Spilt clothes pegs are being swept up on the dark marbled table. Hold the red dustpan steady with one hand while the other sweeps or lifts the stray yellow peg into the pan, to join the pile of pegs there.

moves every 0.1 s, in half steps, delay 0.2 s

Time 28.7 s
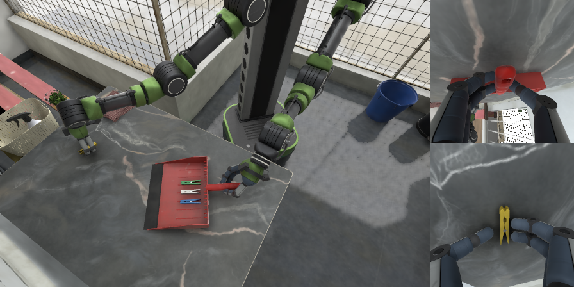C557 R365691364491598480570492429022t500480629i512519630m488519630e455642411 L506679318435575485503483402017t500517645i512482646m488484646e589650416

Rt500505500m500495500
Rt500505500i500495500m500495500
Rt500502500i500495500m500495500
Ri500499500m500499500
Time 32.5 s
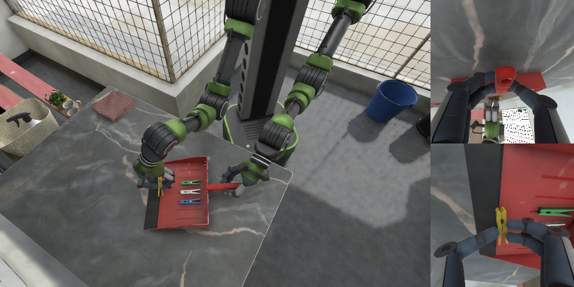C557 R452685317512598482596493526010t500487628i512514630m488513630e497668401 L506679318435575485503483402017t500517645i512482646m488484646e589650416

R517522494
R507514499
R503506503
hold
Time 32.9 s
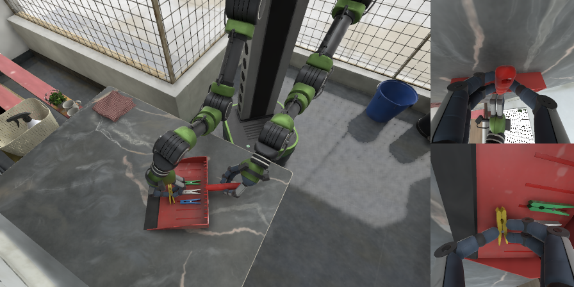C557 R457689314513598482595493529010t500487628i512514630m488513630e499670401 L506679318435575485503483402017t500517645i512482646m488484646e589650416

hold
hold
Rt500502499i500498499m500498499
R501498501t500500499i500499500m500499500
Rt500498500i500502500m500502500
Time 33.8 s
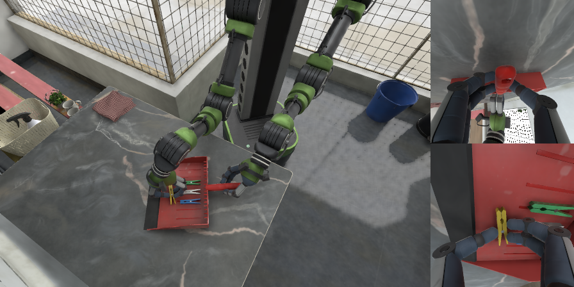C557 R458690314513598482595492529014t500484628i512516630m488515630e499670401 L506679318435575485503483402017t500517645i512482646m488484646e589650416

Rt500498501
Rt500498501i500500501
hold
R500494503 Lt500493498i500507498m500506498
R500490503 Lt500499500i500501500m500501500
R500478503 Lt500501500i500498500m500498500
R503464503 Lt500502500i500497500m500497500
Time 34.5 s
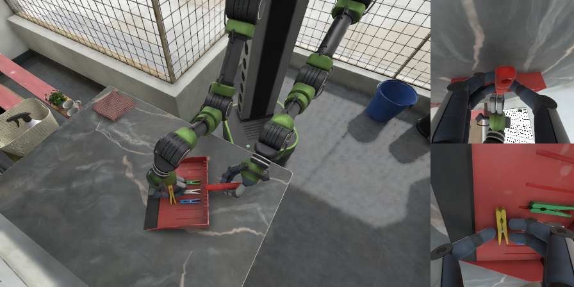C557 R458690314513598482595492529020t500481629i512518631m488518630e499670401 L506679318435575485503483402017t500517645i512482646m488483646e589650416

R506448506496504499500 Lt500503500i500497500m500496500
R511436511490510496500 Lt500509500i500492500m500492500
R523432522483518492500t500493500i500507500m500507501 L501494504t500514500i500488500m500487500
R538434535476524487500 L501488504
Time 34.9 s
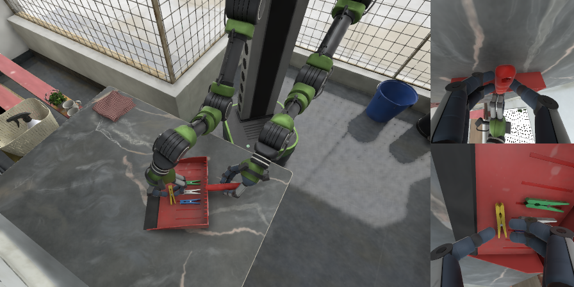C557 R458684315513597481596492528020t500481629i512518631m488518630e499668400 L506679318435575485503483402024t500520645i512478647m488480646e589650416

R561444552473528485500 L503474508
R581454569473528485500m500503500 L506454511t500503500
R595464580476526487500 L517434514500496500500
R601474583480522489500 L537414520500490500500m500499500
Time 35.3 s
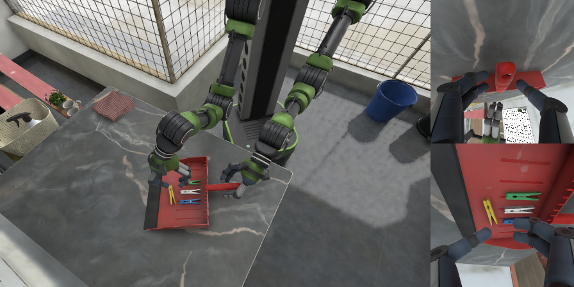C557 R465673320516592465598489516033t500474629i512525631m488524631e502674406 L506677319435575485503483402048t500533646i512468647m488468646e589650417

R592482574484516490500 L562406522500486500500
R574488559489510492500 L584406524500482500500
R548494539493506496500 L599414522500484500500
L609422521501484499500
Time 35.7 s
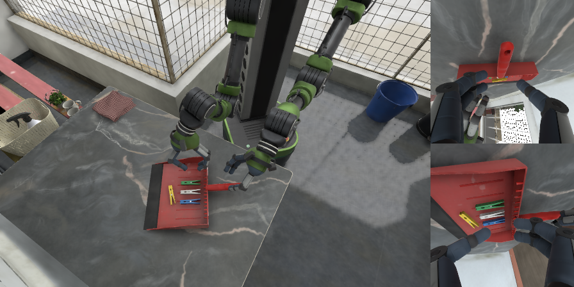C557 R481669333516586452599484505034t500474629i512525631m488525631e510682416 L513663322436575481508482402049t500534646i512467647m488467646e591654418

R510498510 L615428521501488499500
R503498503 L618430520501490499500
L618434520500492500500
L616434519500492500500
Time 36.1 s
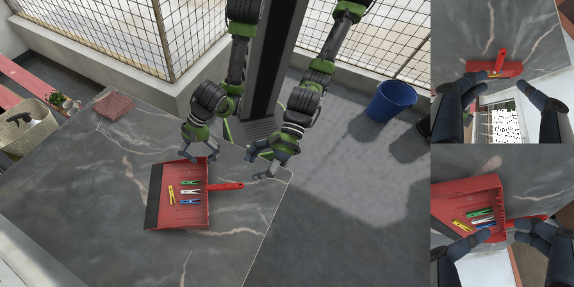C557 R485669336516585450598483503034t500474629i512525631m488525631e511683418 L531650325439575476517483403049t500534646i512467647m488467646e598659419

L605444516500492500500
L582456514
L554472511
L528484505
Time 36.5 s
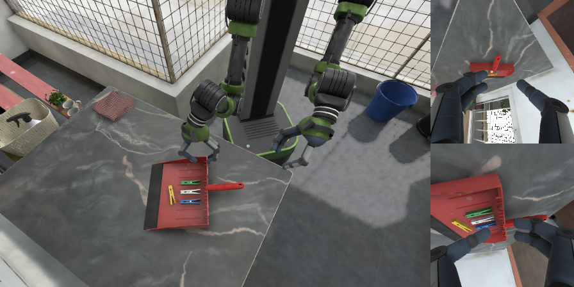C557 R485669336517585450598483503034t500474629i512525631m488525631e511683418 L549639328440575473522483404049t500534646i512467647m488467646e604661417

hold
hold
hold
hold
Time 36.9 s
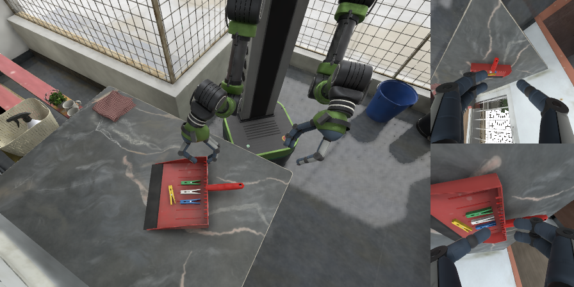C557 R485669336517585450598483503034t500474629i512525631m488525631e511683418 L554637328440575473522483404049t500534646i512467647m488467646e606660416

hold
R506510503
R509528503
R514556503
R516574504
R516574504
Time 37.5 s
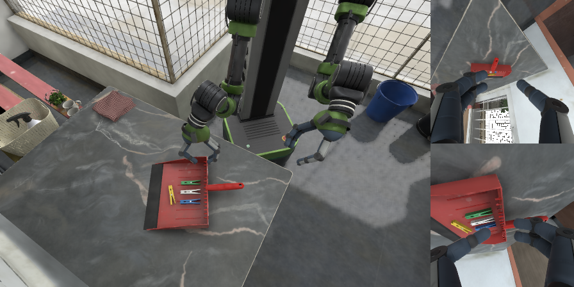C557 R486671336517585450598483503034t500474629i512525631m488525631e513685421 L554637328440575473522483404049t500534646i512467647m488467646e606660416

R513562504t500504500i500496500m500496500
R509542503t500505500i500495500m500495500
R506526503t500505500i500495500m500495500
Rt500505500i500495500m500495500
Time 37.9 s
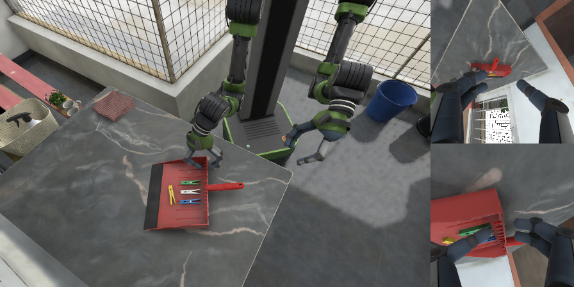C557 R488684337517585451598483503031t500476629i512524631m488524631e516688429 L554637328440575473522483404049t500534646i512467647m488467646e606660416

R501504501t500505500i500495500m500495500
Rt500505500i500495500m500495500
R501498501t500505500i500495500m500495500
Rt500505500i500495500m500495500
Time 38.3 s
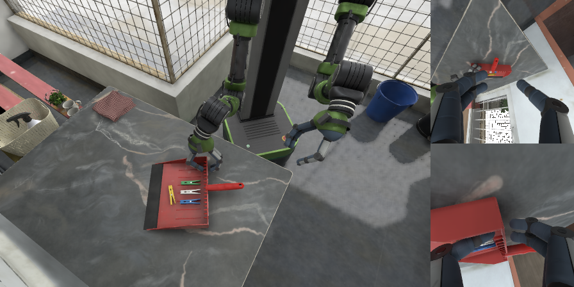C557 R489686337517585450598483503019t500482629i512518631m488518631e516688430 L554637328440575473522483404049t500534646i512467647m488467646e606660416

Rt500505500i500495500m500495500
Rt500505500i500495500m500495500
Rt500505500i500495500m500495500
Rt500505500i500495500m500495500
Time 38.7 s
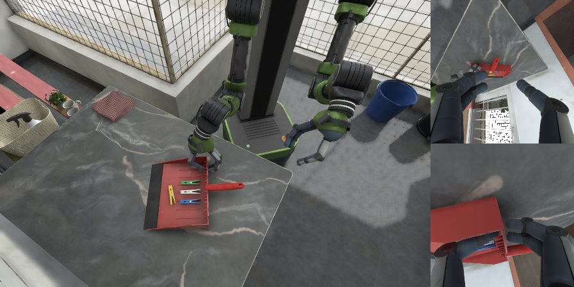C557 R489686337517585450598483503007t500488629i512512631m488512631e516688430 L554637328440575473522483404049t500534646i512467647m488467646e606660416

Rt500505500i500495500m500497500
Rt500502499i500498499m500498499
Rt500506495i500496497m500494496
Rt500511491i500492494m500490493
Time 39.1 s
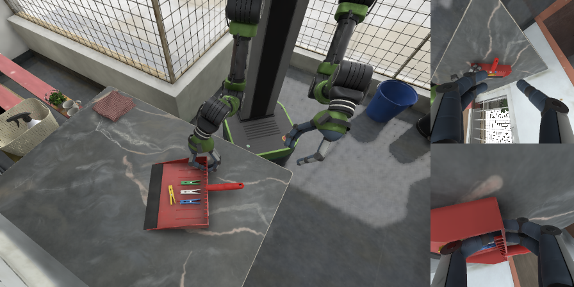C557 R489686337517585450598483503000t500492630i512508631m488509632e516688430 L554637328440575473522483404049t500534646i512467647m488467646e606660416

Rt500512491i500491494m500489493
R501498501m500489494
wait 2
R503496489500506500500
R505496472500514500500
R510496448500522500500
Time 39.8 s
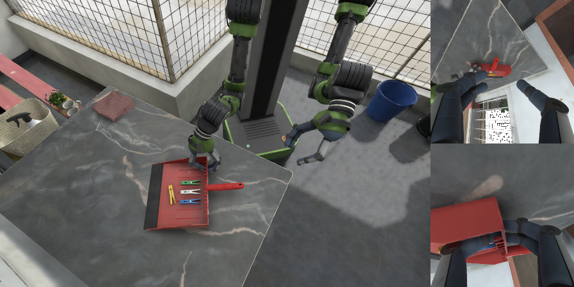C557 R489686336517585450598483503000t500493628i512506630m488508630e516688430 L554637328440575473522483404049t500534646i512467647m488467646e606660416

R514498432500528500500
R514498421499532499500
R514496418499534499500
R514496415500534500500
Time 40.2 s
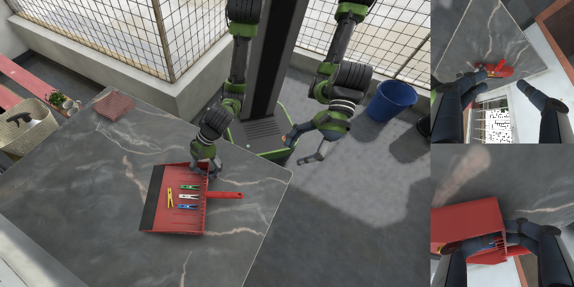C557 R490686327510585449598483491000t500493628i512507630m488508630e517685421 L554637328440575473522483404049t500534646i512467647m488467646e606660416

R514496415500534500500
R512496414500534500500
R511496412500534500500
R509496411500534500500
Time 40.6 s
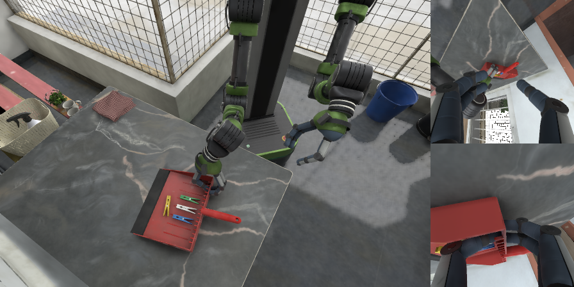C557 R492686312500585448594482471000t500493628i512507630m488508630e518679408 L554637328440575473522483404049t500534646i512467647m488467646e606660416

R508496409500534500500
R507496411499534501500
R505496409499534501500
R505496412500534500500
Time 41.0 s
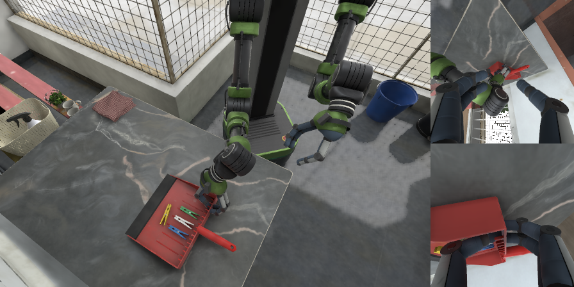C557 R493686296490585449586482453000t500493628i512507630m488508630e520668394 L554637328440575472522483404049t500534646i512467647m488467646e606660416

R505496415499532499500
R502496432499526499500
R503496452500520500500
R503496475
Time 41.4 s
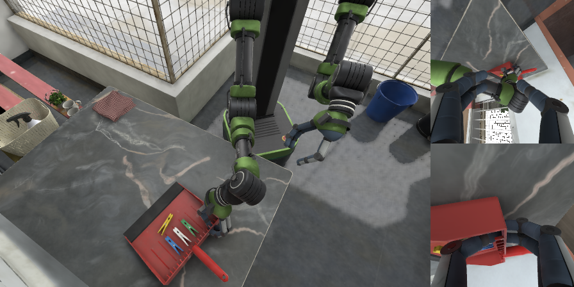C557 R493686281479585452575482437000t500493628i512507630m488508630e521652380 L554637328440575473522483404049t500534646i512467647m488467646e606660416

hold
hold
hold
hold
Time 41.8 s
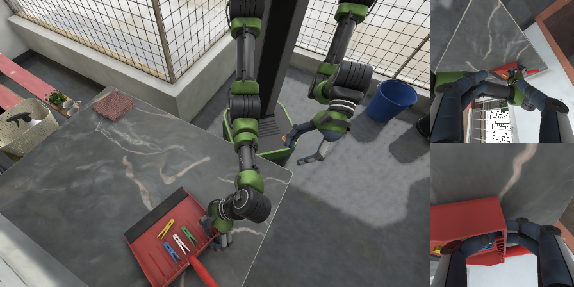C557 R493686276476585454571483432000t500493628i512507630m488508630e522645376 L554637328440575473522483404049t500534646i512467647m488467646e606660416

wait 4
Rt500506497i500495498m500495497
Rt500499500i500499500m500499500
Rt500498500i500501500m500501500
R500496503t500497500i500503500m500503500
Rt500497499i500504499m500504499
Rt500492500i500509500m500508500
Rt500487501i500513500m500513500
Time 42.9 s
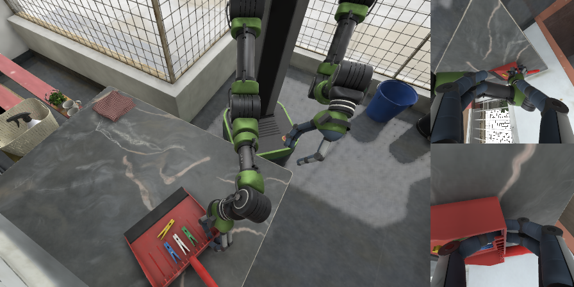C557 R493686276476585454571483432004t500489628i512510630m488510630e522645376 L554637328440575473522483404049t500534646i512467647m488467646e606660416

hold
Rm500507500
Rt500497500
hold
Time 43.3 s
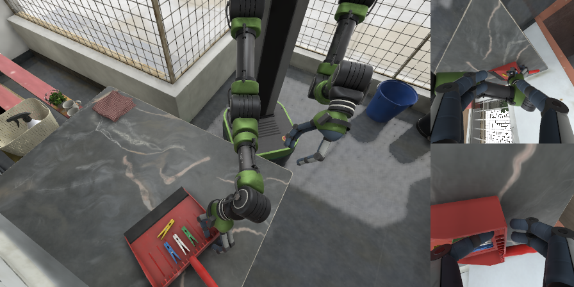C557 R493686276476585454571483432028t500477629i512521630m488522630e522645376 L554637328440575473522483404049t500534646i512467647m488467646e606660416

Ri500501500
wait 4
R501494504
R501488504
R499478504
R497466506
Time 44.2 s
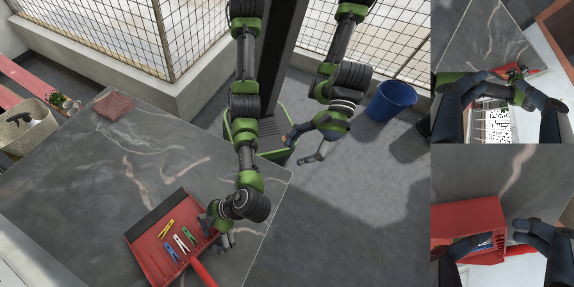C557 R493686276476585454571483432030t500476629i512523631m488523630e522645376 L554637328440575473522483404049t500534646i512467647m488467646e606660416

R494452506
R494436503
R493420499t500491500i500508500m500509500
R491404489t500485508i500513507m500513507
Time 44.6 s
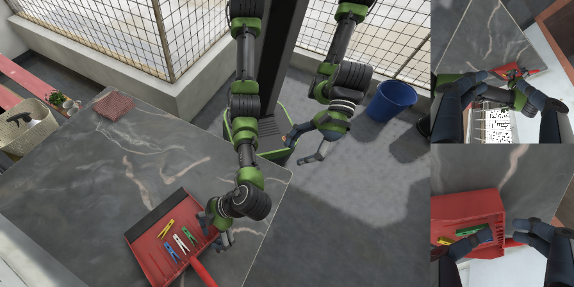C557 R492679276477585454571483432030t500476629i512523631m488523630e521644376 L554637328440575473522483404049t500534646i512467647m488467646e606660416

R493396479i500512507m500512507
R493392470i500509506m500509506
R494404469m500504503
R496426473
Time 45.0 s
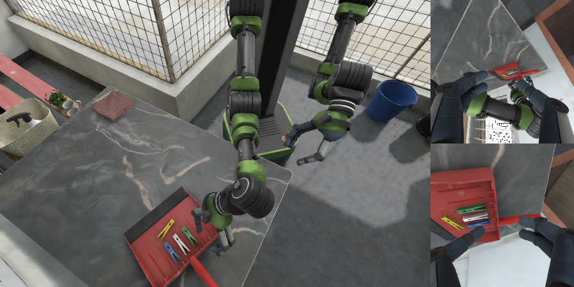C557 R491663273477585454571483432057t500462637i512536637m488536637e520634371 L554637328440575473522483404049t500534646i512467647m488467646e606660416

R498452482
R501474493
hold
hold
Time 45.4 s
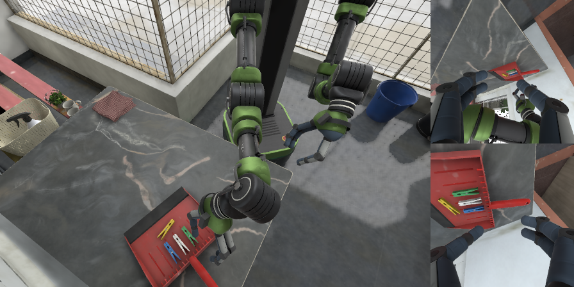C557 R490653269476586454571483432060t500461637i512538638m488538639e520623367 L554637328440575473522483404049t500534646i512467647m488467646e606660416

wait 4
R499498504
hold
hold
hold
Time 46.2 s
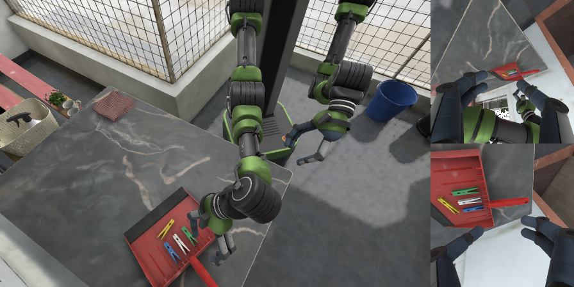C557 R490653269476585454571483432060t500461637i512538638m488538639e520623367 L554637328440575473522483404049t500534646i512467647m488467646e606660416

hold
hold
hold
hold
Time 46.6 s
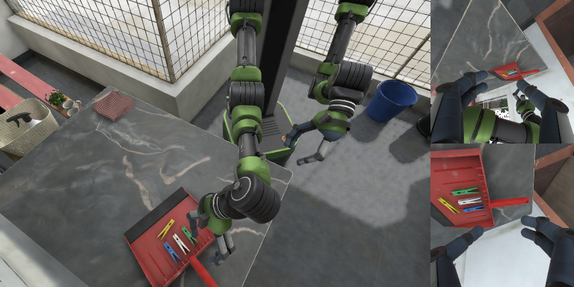C557 R490653269476585454571483432060t500461637i512538638m488538639e520623367 L554637328440575473522483404049t500534646i512467647m488467646e606660416

hold
hold
hold
hold
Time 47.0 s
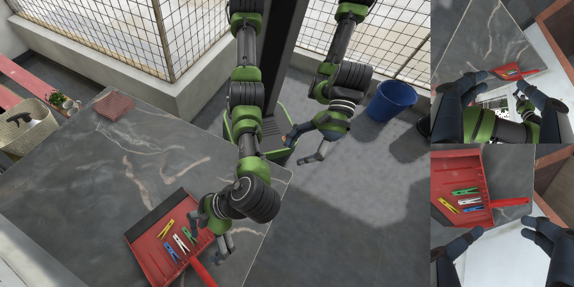C557 R490653269476585454571483432060t500461637i512538638m488538639e520623367 L554637328440575473522483404049t500534646i512467647m488467646e606660416

done
